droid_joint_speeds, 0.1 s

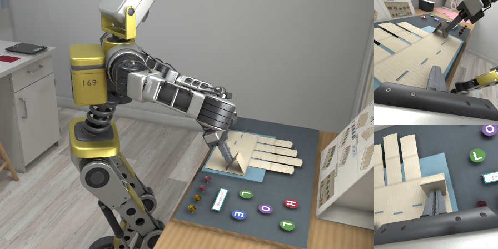R joints 86 53 -114 134 -138 87 -58, 373 -238 63, 42 -27 -87, -54 -84 0, 4. L joints 45 27 -65 79 -66 55 -79, 434 -34 40, -13 -89 -44, -99 15 -1, 0. Torso joints 388. Base. Camera -120 -1441 817, 24 86 -44, 97 -26 3

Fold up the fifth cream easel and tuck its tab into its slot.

[-0.04, -0.01, -0.03, -0.01, -0.05, -0.01, 0.03, 0.94, 0.00, 0.00, 0.00, 0.00, 0.00, 0.00, 0.00, 1.00, 0.000, 0.000, 0.000, 0.00]
